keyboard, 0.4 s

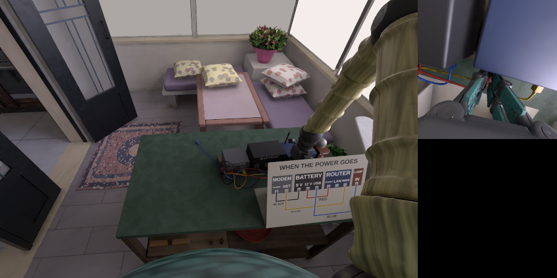R 433 787 587, 0 100 0, 99 0 16, 11. Base. Head -12 45. Camera 851, 0 71 71, 100 0 0

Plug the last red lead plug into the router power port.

> a1 w4 x5
